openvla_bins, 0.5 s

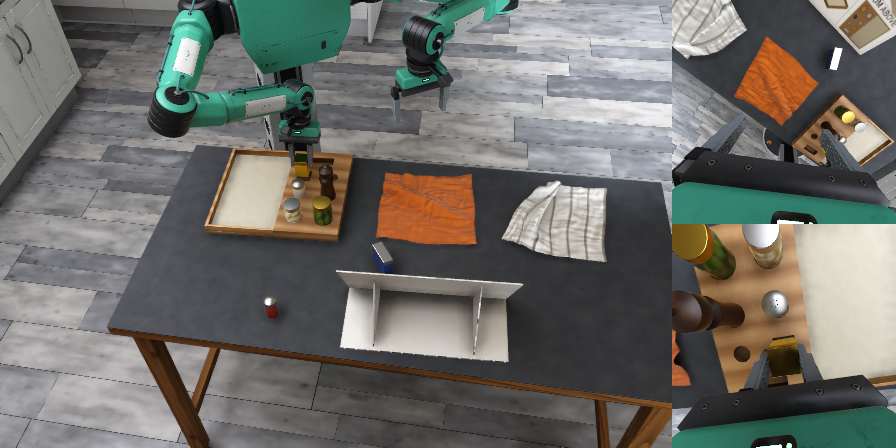R -98 -179 1898, 3 81 58, -99 -7 14, 38. L 203 -273 1601, 6 67 74, -94 29 -18, 110. Base. Camera 1363, -6 -67 -74

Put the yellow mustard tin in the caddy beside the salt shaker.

129 140 142 128 127 127 66 128 128 128 128 128 128 255 128 128 128
